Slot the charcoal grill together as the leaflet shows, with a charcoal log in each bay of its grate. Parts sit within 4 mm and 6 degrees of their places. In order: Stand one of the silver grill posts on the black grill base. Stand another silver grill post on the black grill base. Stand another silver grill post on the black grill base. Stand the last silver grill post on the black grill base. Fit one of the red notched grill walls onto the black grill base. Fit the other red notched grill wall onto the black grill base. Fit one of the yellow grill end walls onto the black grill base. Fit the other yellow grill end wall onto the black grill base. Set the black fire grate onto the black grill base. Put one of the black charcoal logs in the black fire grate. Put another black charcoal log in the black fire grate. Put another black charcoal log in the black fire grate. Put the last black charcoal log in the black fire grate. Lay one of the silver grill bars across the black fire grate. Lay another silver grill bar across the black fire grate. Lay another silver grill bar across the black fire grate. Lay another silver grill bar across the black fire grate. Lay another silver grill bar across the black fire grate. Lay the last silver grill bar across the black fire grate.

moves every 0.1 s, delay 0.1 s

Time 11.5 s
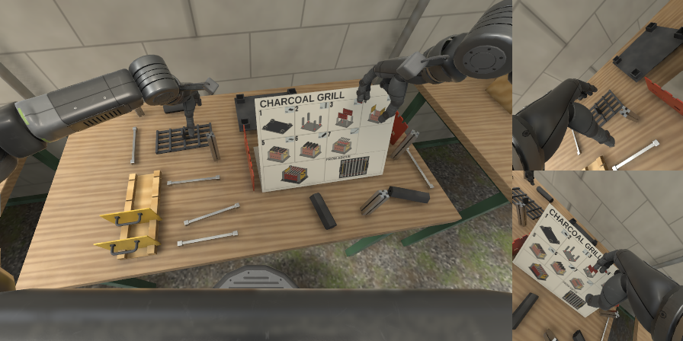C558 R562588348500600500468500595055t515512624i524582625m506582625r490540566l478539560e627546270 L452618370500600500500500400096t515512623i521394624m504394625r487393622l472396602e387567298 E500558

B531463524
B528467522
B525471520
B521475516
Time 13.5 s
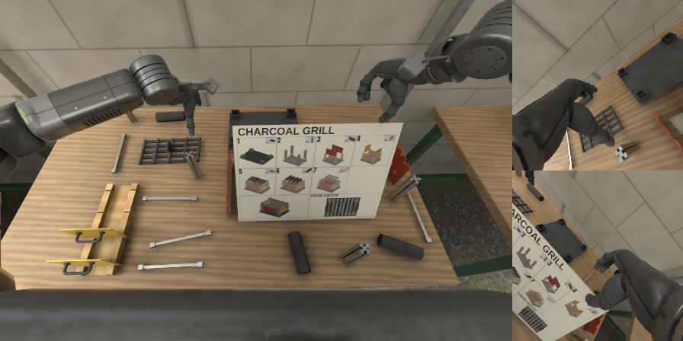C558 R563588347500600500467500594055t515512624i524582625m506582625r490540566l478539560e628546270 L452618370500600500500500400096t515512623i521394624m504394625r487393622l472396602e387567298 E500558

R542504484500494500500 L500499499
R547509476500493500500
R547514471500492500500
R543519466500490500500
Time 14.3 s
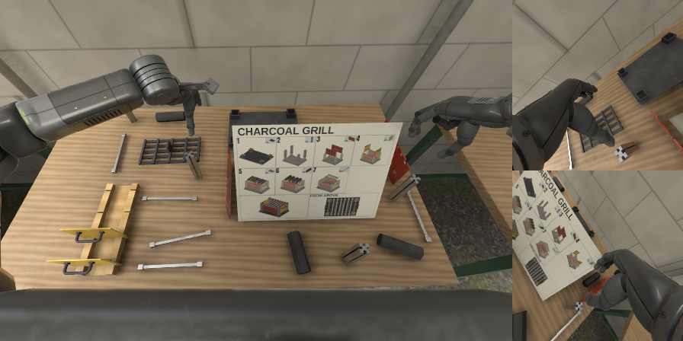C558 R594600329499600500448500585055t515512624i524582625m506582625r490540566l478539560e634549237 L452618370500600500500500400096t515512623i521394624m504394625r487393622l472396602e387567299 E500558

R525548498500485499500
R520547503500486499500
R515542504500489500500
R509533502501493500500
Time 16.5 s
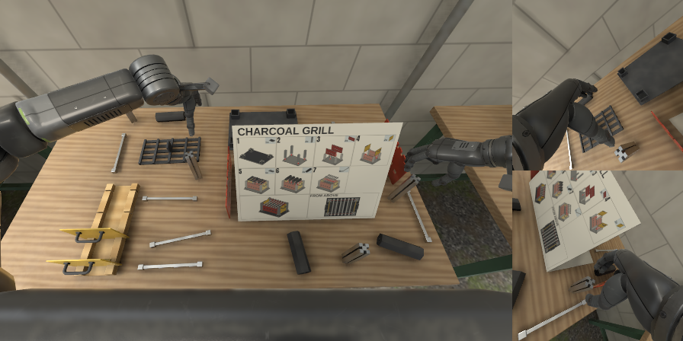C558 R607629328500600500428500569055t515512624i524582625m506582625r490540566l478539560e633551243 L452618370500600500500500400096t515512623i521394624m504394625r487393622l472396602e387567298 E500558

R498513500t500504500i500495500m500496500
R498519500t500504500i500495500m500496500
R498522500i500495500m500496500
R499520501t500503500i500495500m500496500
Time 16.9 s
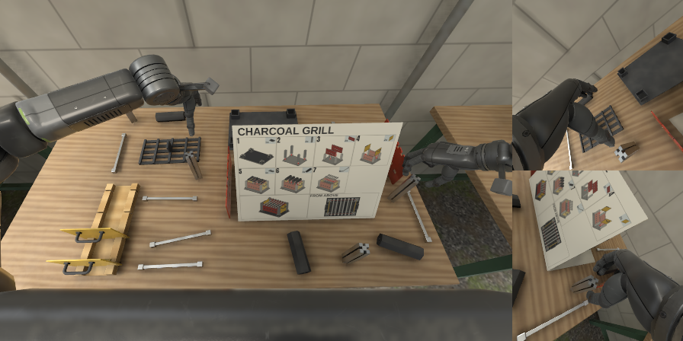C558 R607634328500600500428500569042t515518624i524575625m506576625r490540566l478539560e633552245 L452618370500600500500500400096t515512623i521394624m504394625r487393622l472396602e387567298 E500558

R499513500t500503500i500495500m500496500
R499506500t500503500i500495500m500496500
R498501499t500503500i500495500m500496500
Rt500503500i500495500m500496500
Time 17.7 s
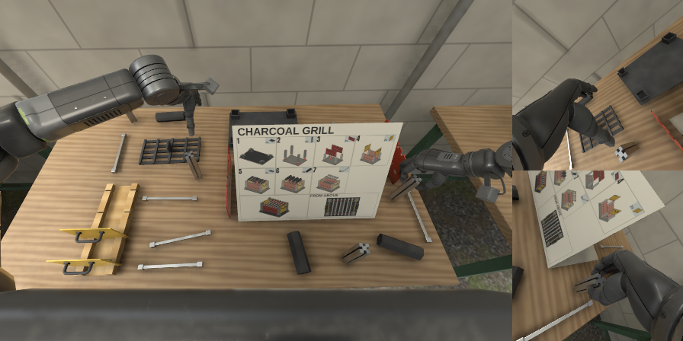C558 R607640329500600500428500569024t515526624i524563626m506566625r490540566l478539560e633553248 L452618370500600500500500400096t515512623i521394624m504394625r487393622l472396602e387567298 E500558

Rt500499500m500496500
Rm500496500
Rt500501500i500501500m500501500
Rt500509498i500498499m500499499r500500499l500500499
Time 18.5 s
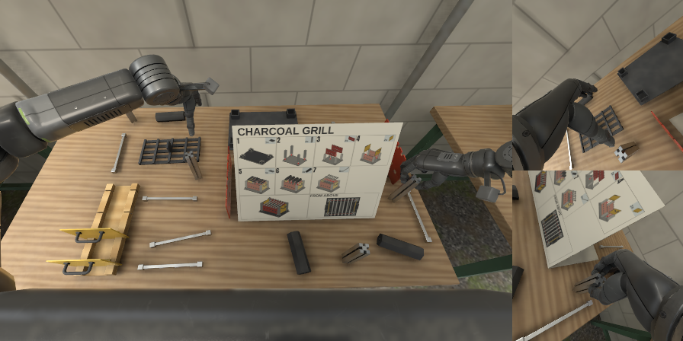C558 R607640329500600500428500569019t515528624i524563625m506563625r490540564l479539557e633553248 L452618370500600500500500400096t515512623i521394624m504394625r487393622l472396602e387567298 E500558

R499497500500501500500
R501492501r500500497l500500498
R504484504i498492498r500500497l500500498
R509474509500502500500
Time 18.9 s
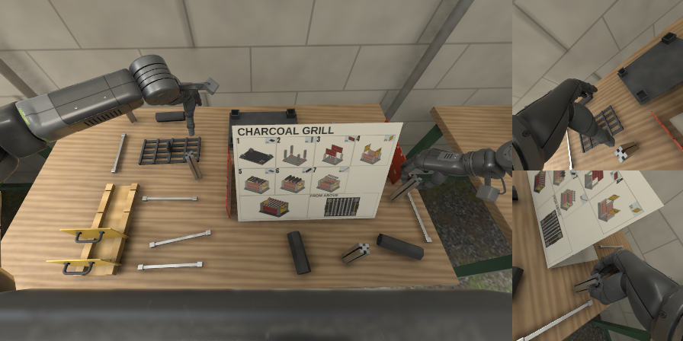C558 R607640329500600500428500570019t515528624i524562625m507562625r490540561l479540554e633553248 L452618370500600500500500400096t515512623i521394624m504394625r487393622l472396602e387567298 E500558

R515464515500504500500r500501497l500501498
R521457522500505500500
R525455526500506499500
R522457530500507499500e499495515
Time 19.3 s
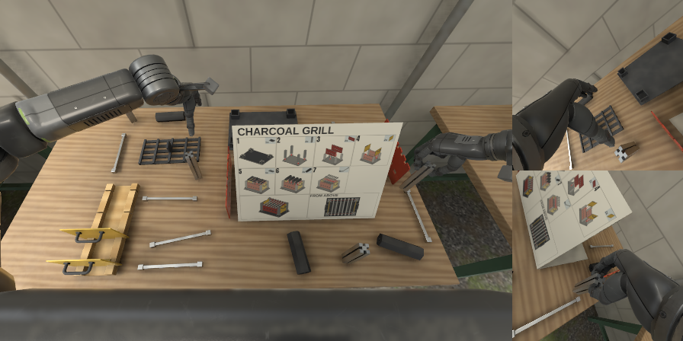C558 R613628334500600500431500573019t515528624i523562625m507562625r490541558l478541552e633552247 L452618370500600500500500400096t515512623i521394624m504394625r487393622l472396602e387567298 E500558

R515462533500507500500t502516495r500501499l500501499e497495522
R501470538500506500500e495495529
R486481543500506499500e492498537
R474488546500506499500t502516496i499491497r500501499e489497541
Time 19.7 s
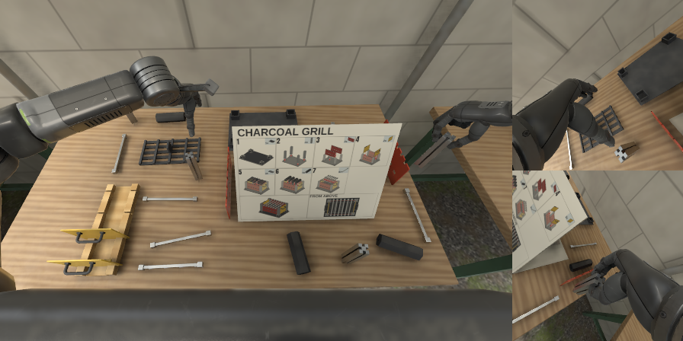C558 R619614348500600500438500579019t515528624i523562625m507562625r490541557l478542551e632551255 L452619370500600500500500400096t515512623i521394624m504394625r487393622l472396602e387567298 E500558

R467492549500507500500
R465493549500507500500
R464495549501507499500
R463495550501507499500
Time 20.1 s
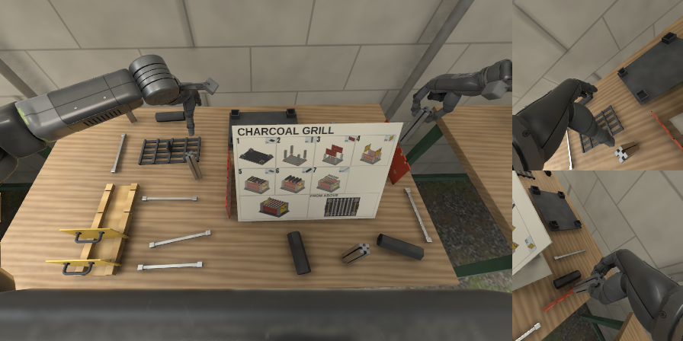C558 R608610367500600499445501584019t516528624i524562625m507562625r490542556l478542551e626549272 L452618370500600500500500400096t515512623i521394624m504394625r487393622l472396602e387567298 E500558

R463495549500506499500e469498546
R463496546500506500500e466497544
R463499542501507500500e465498542
R462506530501507500500
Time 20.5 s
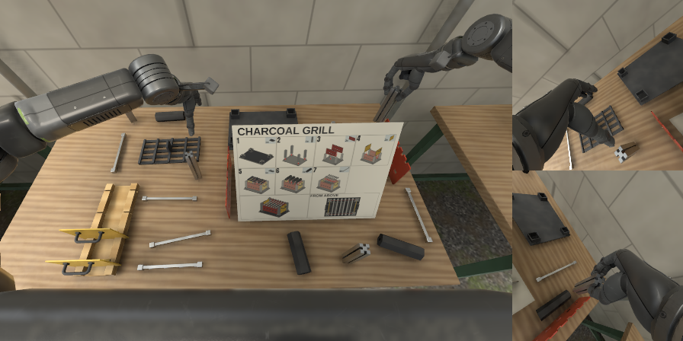C558 R594609386500600498453502588019t516528624i524562625m507562625r490542556l478542551e614548290 L452618370500600500500500400096t515512623i521394624m504394625r487393622l472396602e387567298 E500558

R460516515501507499500
R460525499500506499500
R460530488500506500500
R463531484500506500500e495499504
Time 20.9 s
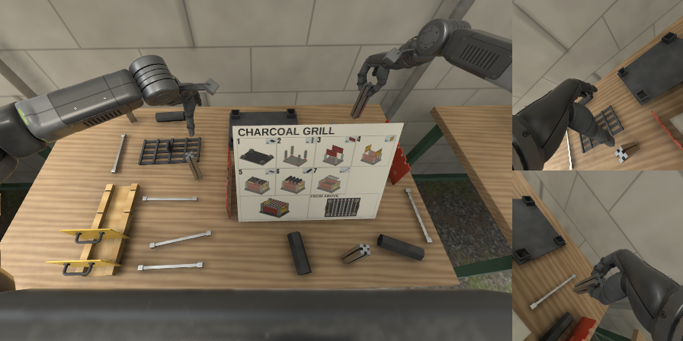C558 R579615394501600499461502592019t516528624i524562625m507562625r490542556l478542551e606549299 L452618369500600500500500400096t515512623i521394624m504394625r487393622l472396602e387567297 E500558

R468527484501505500500e494497506
R477518488501503500500
R487510492500502500500
R494503496
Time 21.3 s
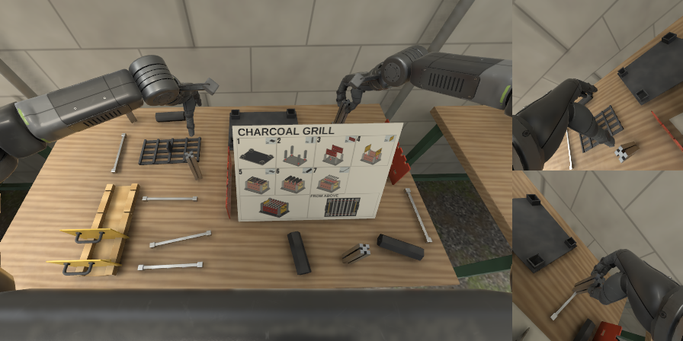C558 R566626389501600499467501594019t516528624i524562625m507561625r490542556l478542551e605549300 L452618369500600500500500400096t515512623i521394624m504394625r487393622l472396602e387567298 E500558

hold
hold
hold
hold
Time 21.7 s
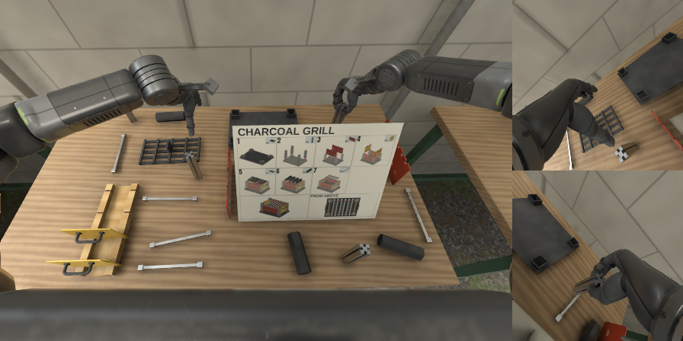C558 R565628388501600499468501595019t516528624i524562625m507561625r490542556l478542551e604549301 L452618370500600500500500400096t515512623i521394624m504394625r487393622l472396602e387567298 E500558

hold
R501499499
hold
hold
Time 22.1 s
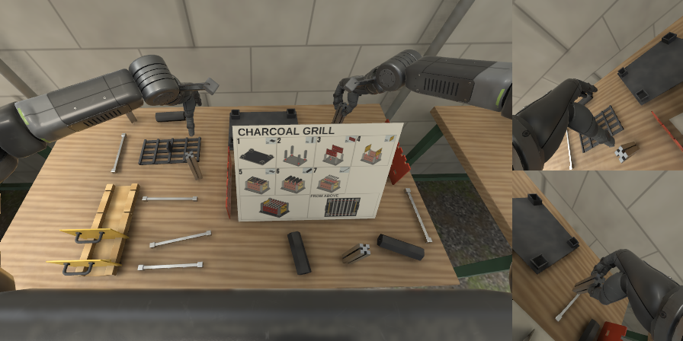C558 R565628388501600499468501595019t516528624i524562625m507561625r490542556l478542551e604549301 L452618370500600500500500400096t515512623i521394624m504394625r487393622l472396602e387567298 E500558

hold
B500501500
B502506504
B504513509
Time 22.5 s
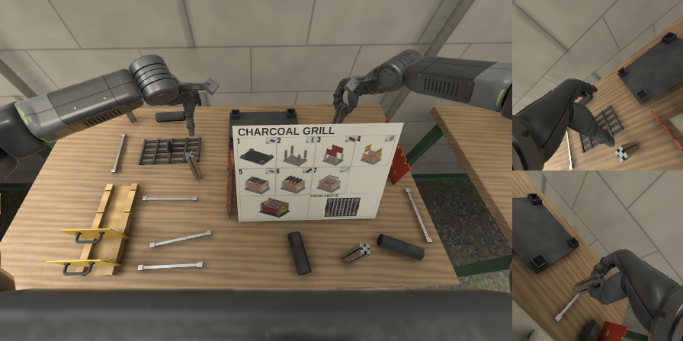C558 R565628388501600499468501595019t516528624i524562625m507561625r490542556l478542551e604549301 L452618370500600500500500400096t515512623i521394624m504394625r487393622l472396602e387567298 E500558

B505516511
hold
hold
hold
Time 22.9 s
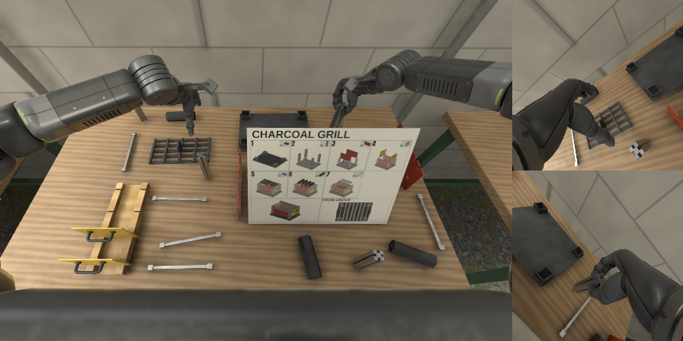C558 R566628388501600498468502595019t516528624i524562625m507561625r490542556l478542551e606549300 L452619369501600499500499400096t515512623i521394624m504394625r487393622l472396602e390567297 E500558

R508498496
hold
R497498500
hold
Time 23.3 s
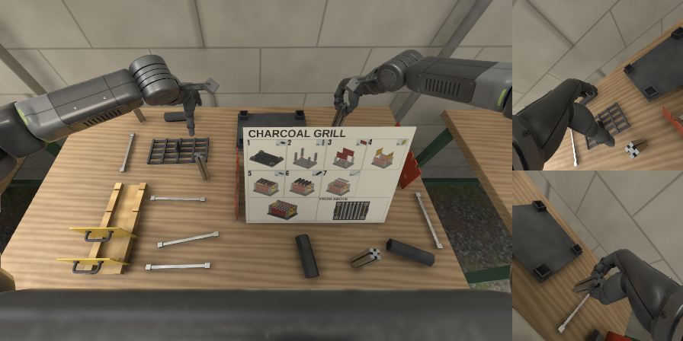C558 R565628388500600499468501595019t516528624i524562625m507561625r490542556l478542551e603549301 L452618370500600500500500400096t515512623i521394624m504394625r487393622l472396602e386567298 E500558

hold
hold
hold
hold
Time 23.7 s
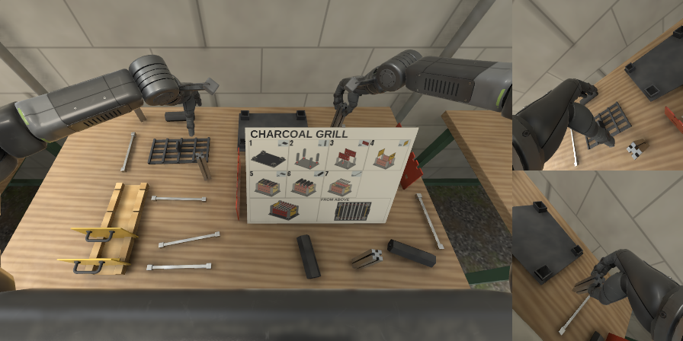C558 R565628388501600499468501595019t516528624i524562625m507561625r490542556l478542551e605549301 L452618369500600500500500400096t515512623i521394624m504394625r487393622l472396602e388567298 E500558

R499498500
R496496503500501500500
R489493509500504500500
R482489517500507500500
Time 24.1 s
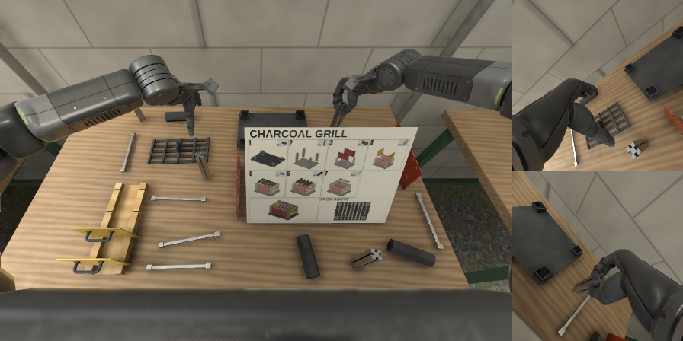C558 R564627389500600499469502595019t516528624i524562625m507561625r490542556l478542551e604549301 L452618370500600500500500400096t515512623i521394624m504394625r487393622l472396602e387567298 E500558

R474487527500510500500
R467486534500512500500
R461489539500514500500
R461494540500514500500
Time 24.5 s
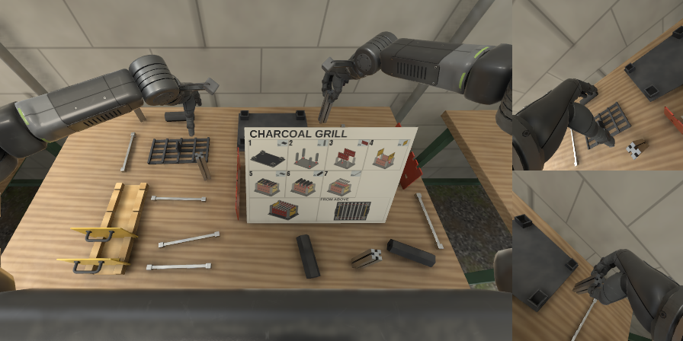C558 R554623401500600498483502598019t516528624i524562625m507561625r490542556l478542551e593548309 L452618370500600500500500400096t515512623i521394624m504394625r487393622l472396602e387567298 E500558

R466501535500512500500
R473505527500509500500
R484509516501506499500
R493510507
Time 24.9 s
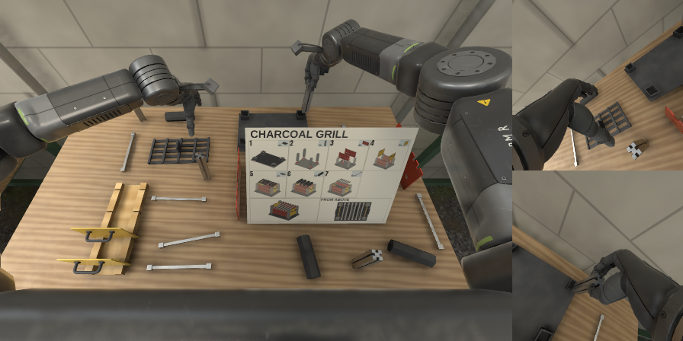C558 R542624414499600497498503600019t516528624i524562625m507561625r490542556l478542551e569555317 L452618369500600500500500400096t515512623i521394624m504394625r487393622l472396602e388567297 E500558

R499507502
R501503499
hold
R501499498
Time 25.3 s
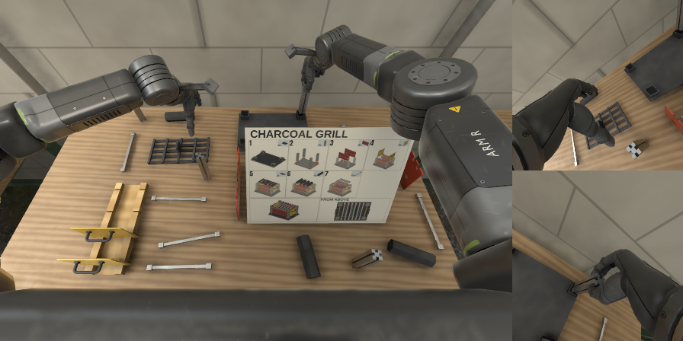C558 R540627415500600498499502600019t516528624i524562625m507561625r490542556l478542551e562559318 L452618369500600500500500400096t515512623i521394624m504394625r487393622l472396602e387567297 E500558

hold
hold
hold
hold
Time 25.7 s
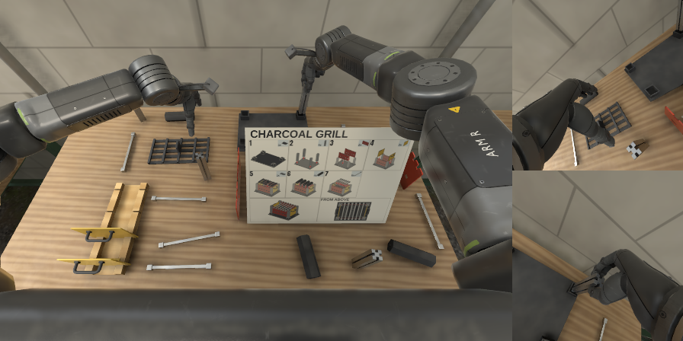C558 R540628415500600498499502600019t516528624i524562625m507561625r490542556l478542551e562559318 L452618369500600500500500400096t515512623i521394624m504394625r487393622l472396602e388567297 E500558

hold
hold
R501498497
Rt500516495m499493497r499501500
hold
